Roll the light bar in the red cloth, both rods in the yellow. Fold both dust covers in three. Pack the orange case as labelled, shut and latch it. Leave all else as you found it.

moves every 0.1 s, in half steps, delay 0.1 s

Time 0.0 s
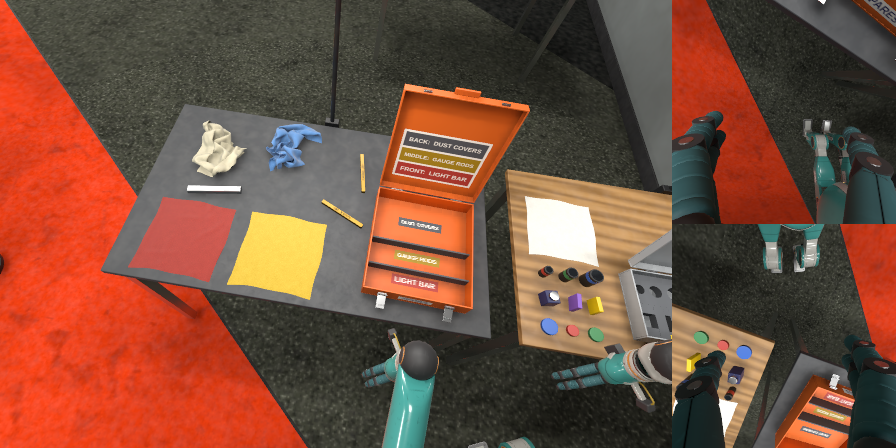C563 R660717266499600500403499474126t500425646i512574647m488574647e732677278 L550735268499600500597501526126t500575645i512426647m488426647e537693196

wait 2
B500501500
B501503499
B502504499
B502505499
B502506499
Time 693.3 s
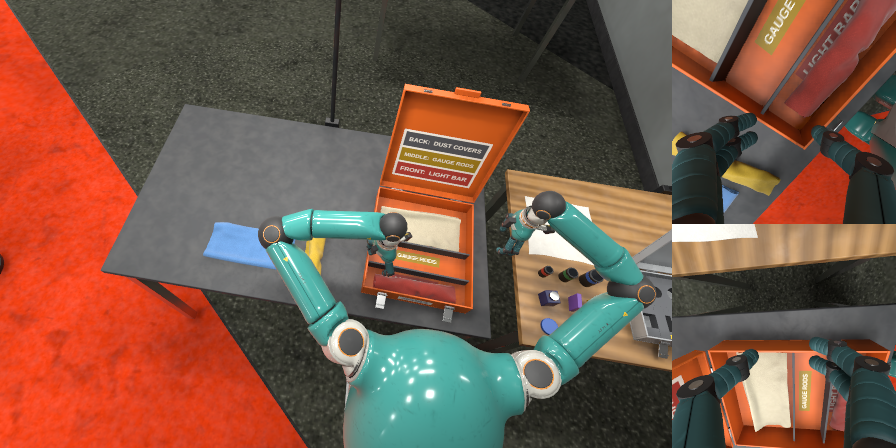C563 R642737363502600508482508402056t500463645i512536647m488536646e695702311 L544750348501600500542500409060t500539645i512462647m488463647e468703344

L448504518499468503500
L448504518501466502500
L448504518500466500500
L448504518500468500500
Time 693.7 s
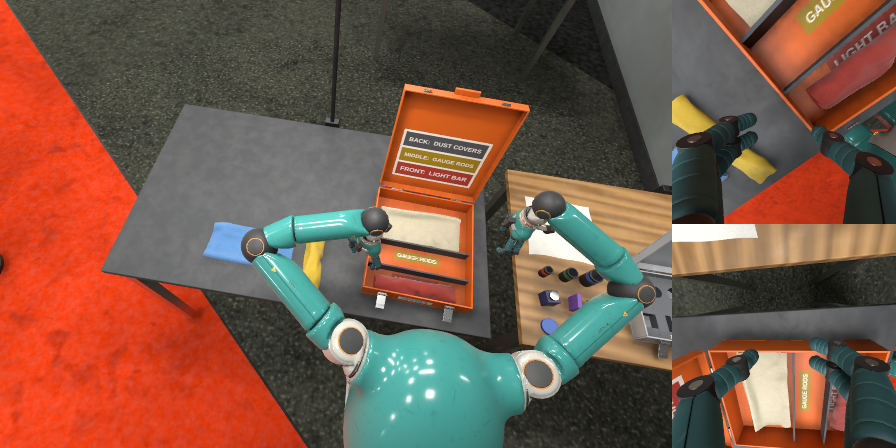C563 R642737363502600508482508402056t500463645i512536647m488536646e695702311 L534750352500600500560500420060t500539645i512462647m488463647e461704338

L449504517501468502500
L449504517501468502500
L448506518500468500500
L445508517500468500500
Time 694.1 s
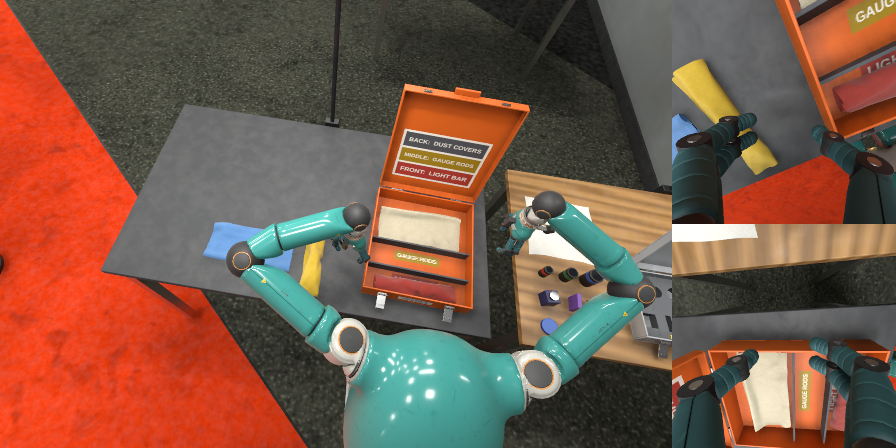C563 R642737363502600508482508402056t500463645i512536647m488536646e695702311 L523751355501600500578500437060t500539645i512462647m488463647e453705329

L445512517500466500500
L445516517500464500500
L444520515501462502500
L444522515501462502500
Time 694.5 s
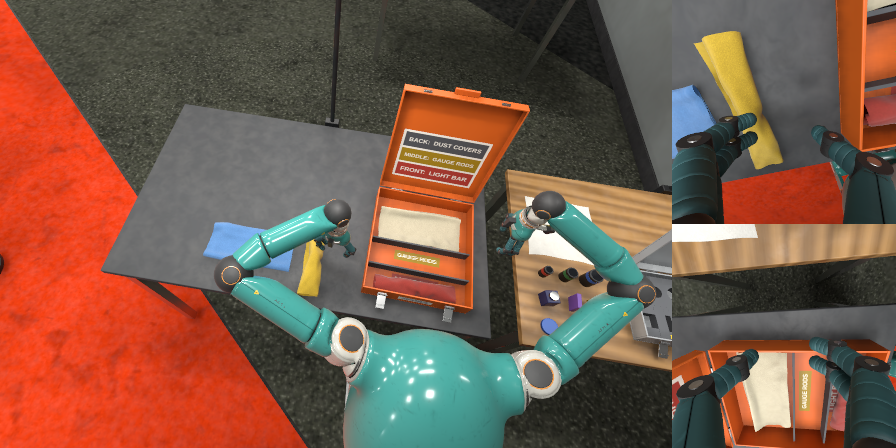C563 R642737363502600508482508402056t500463645i512536647m488536646e695702311 L510754359501600500593499462060t500539645i512462647m488463647e446705317

L444524515500462500500
L446522514500466500500
L466512509501478502500
L489504502
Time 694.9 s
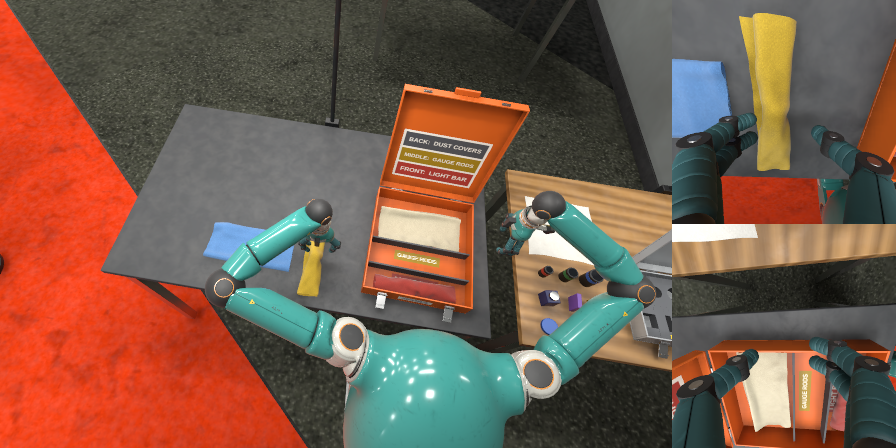C563 R642737363502600508482508402056t500463645i512536647m488536646e695702311 L499759362501600500599499485060t500539645i512462647m488463647e444705311

hold
hold
L500500500
hold
L500502500
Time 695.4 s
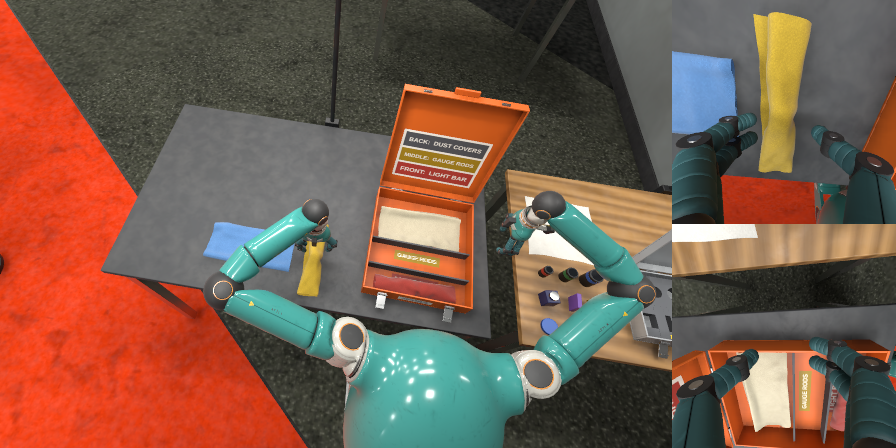C563 R642737363502600508482508402056t500463645i512536647m488536646e695702312 L498759363500600500599500489060t500539645i512462647m488463647e444705310

L499512498
L499524498500502500500
L496532498
L496532498500504500500
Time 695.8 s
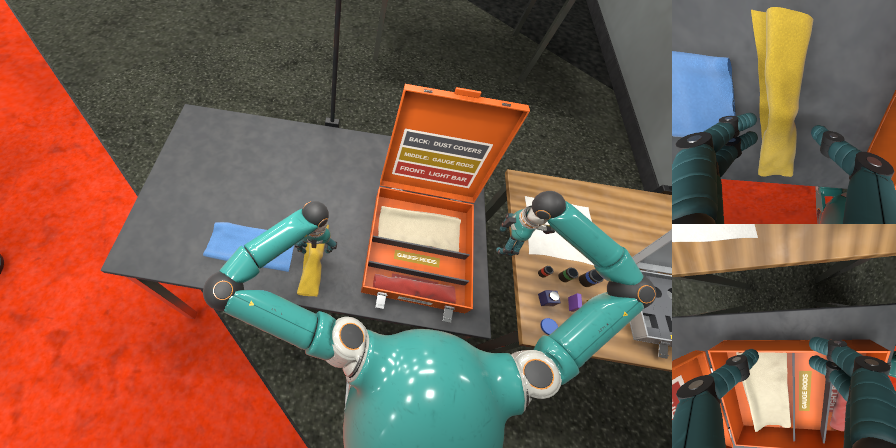C563 R642737363502600508482508402056t500463645i512536647m488536646e695702312 L498763362500600500599500488060t500539645i512462647m488463647e443705310

L499530498
L499530498
L499528498
L499526498
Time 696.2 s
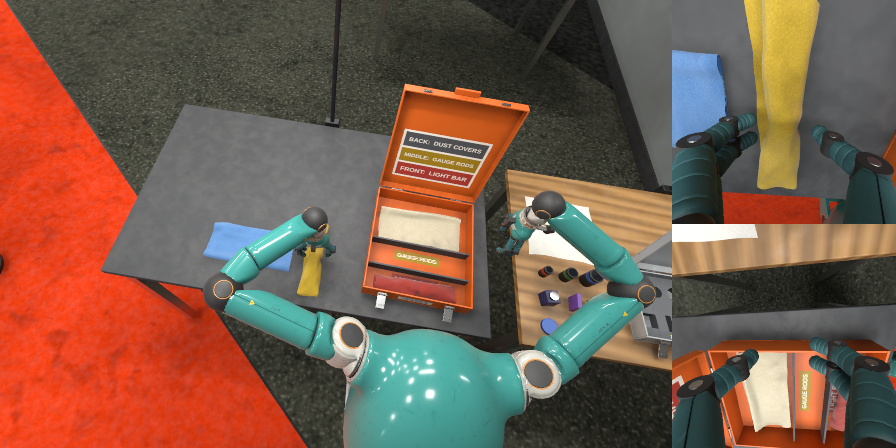C563 R642737363502600508482508402056t500463645i512536647m488536646e695702312 L497770362500600500599500486060t500539645i512462647m488463647e443705309

L500524500
L500524500
L500524500
L500522500
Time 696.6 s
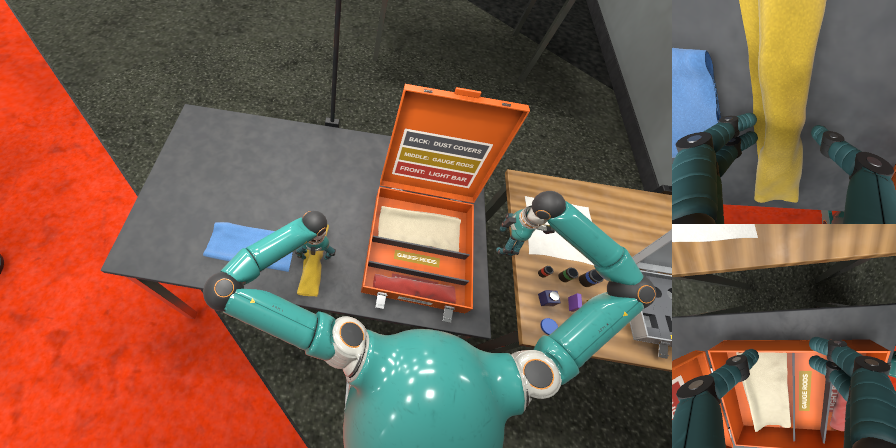C563 R642737363502600508482508402056t500463645i512536647m488536646e695702312 L497775362500600500599500486060t500539645i512462647m488463647e443706310

L500514500
hold
hold
Lm500499500
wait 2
Lt500495500i500505500m500505500
hold
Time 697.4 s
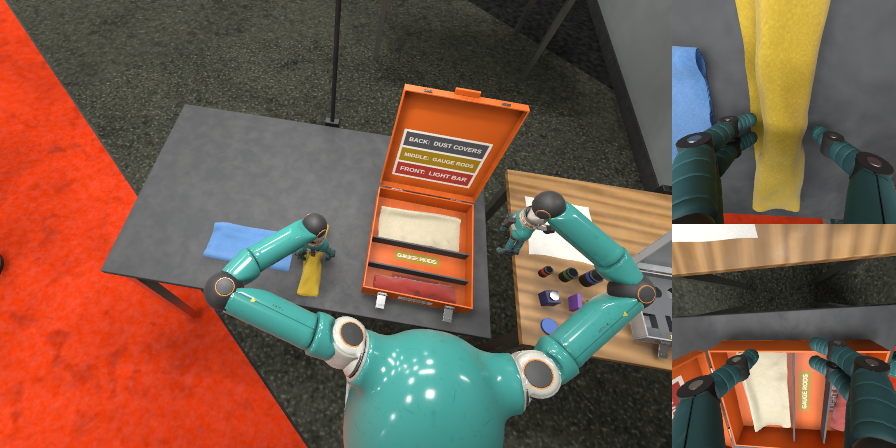C563 R642737363502600508482508402056t500463645i512536647m488536646e695702312 L497777362500600500599500486060t500539645i512462647m488462647e443706310

Lt500495500i500505500m500505500
Lt500495500i500505500m500505500
Lt500495500i500505500m500505500
Lt500495500i500505500m500505500
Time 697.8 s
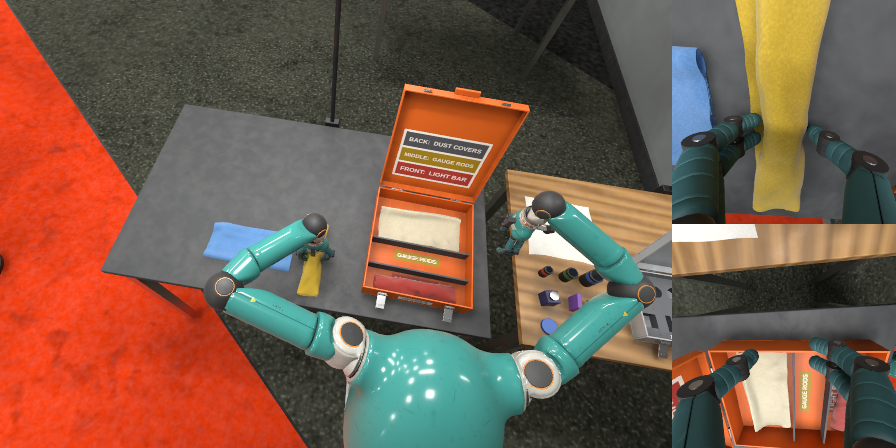C563 R642737363502600508482508402056t500463645i512536647m488536646e695702312 L497777362500600500599500486048t500533645i512468647m488468647e443706310

Lt500495500i500505500m500506500
L500500500498502501500t500495500i500505500m500506500
Lt500495500i500505500m500506500
L500500500500500500500t500495500i500505500m500506500
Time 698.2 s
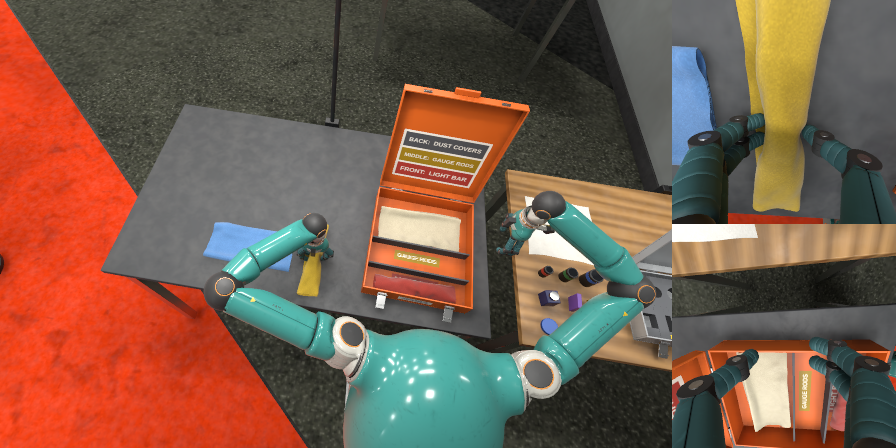C563 R642737363502600508482508402056t500463645i512536647m488536646e695702312 L497777362500600500599500486038t500528645i512473647m488473647e443706311

Lt500495500i500505500m500506499
Lt500495500i500506500m500507499
Lt500495500i500506500m500507499
Lt500497499i500507499
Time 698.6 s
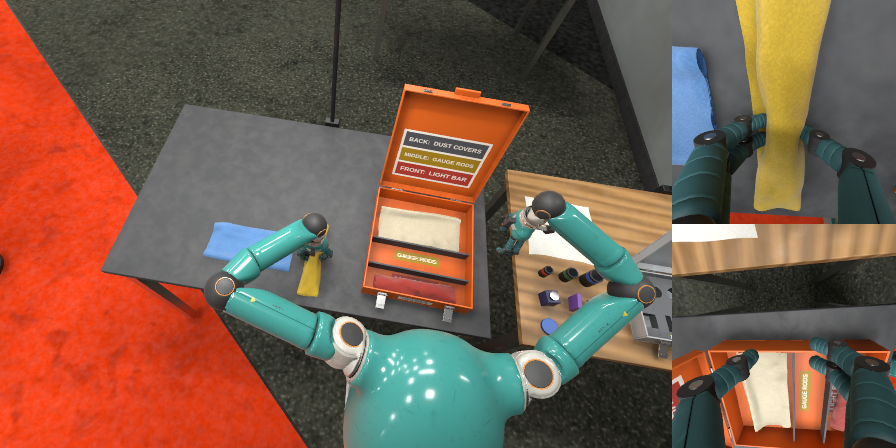C563 R642737363502600508482508402056t500463645i512536647m488536646e695702312 L497777362500600500599500486030t500524646i512477647m488476647e443706310

Lt500499499i500507499m500502499
Lt500492498i500507498m500507498
Lt500480493i500515495m500515495
Lt500470486i500523490m500523491
Lt500468484i500525489m500525490
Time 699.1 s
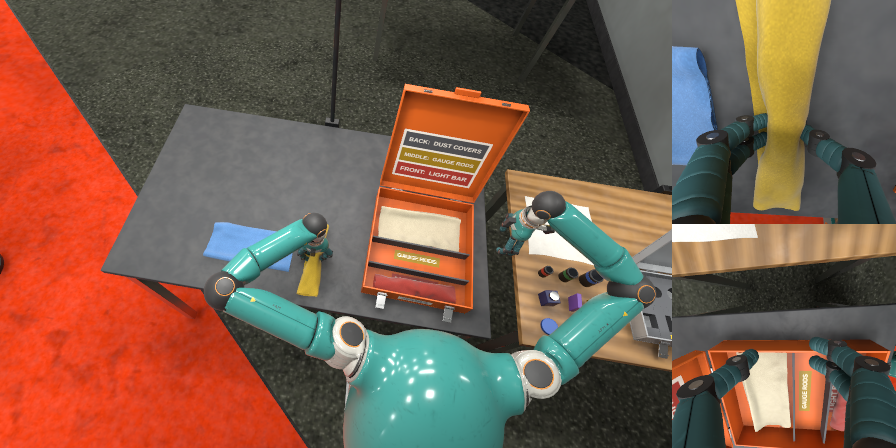C563 R642737363502600508482508402056t500463645i512536647m488536646e695702312 L497777362500600500599500486029t500524646i512478647m488478647e443706310

hold
Lt500468485i500525490
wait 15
L501494502
L501486502
L501480502
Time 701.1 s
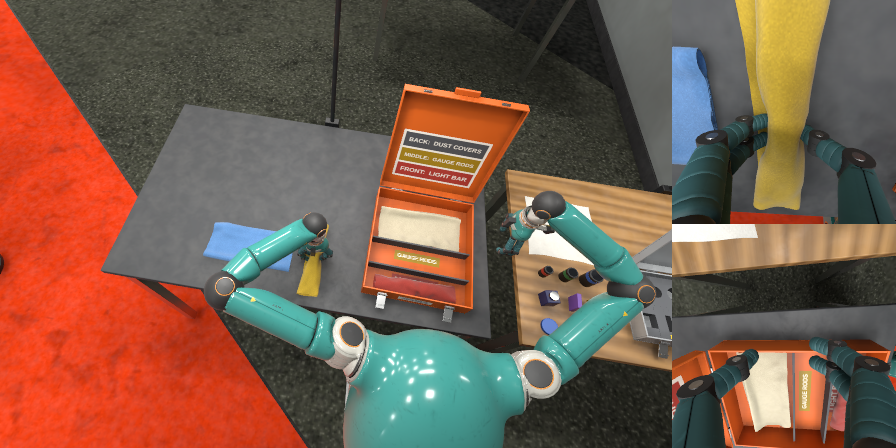C563 R642737363502600508482508402056t500463645i512536647m488536646e695702312 L497777362500600500599500486029t500524646i512478647m488478647e443706311

L502476499
L501476497
L500474500
L501474502
